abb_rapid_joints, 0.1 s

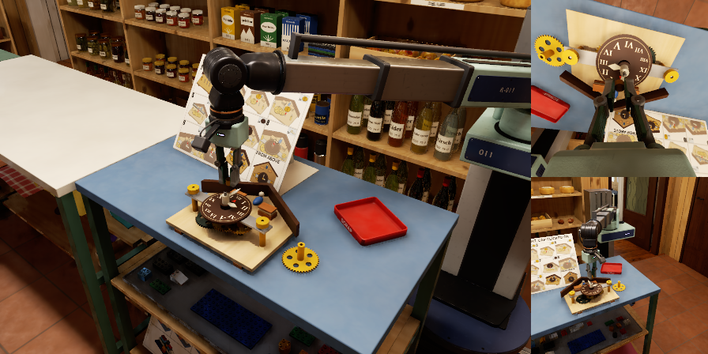R joints 33 99 192 192 0 -98 -46, 752 -452 154, 0 0 -100, 23 -97 0, 14. Torso joints 584. Base. Camera 1303 66 621, -67 -52 -53, -61 79 0
MoveAbsJ [32.7,98.7,191.7,191.7,-0.1,-98.4,-46.3], vmax, fine, tool0;
g_MoveTo 13.7;
Set_torso [584.5];
Set_base [0.0,0.0,0.0];

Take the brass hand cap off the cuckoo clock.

MoveAbsJ [31.1,99.3,166.6,166.6,-0.1,-99.0,-41.5], vmax, fine, tool0;
g_MoveTo 0.0;
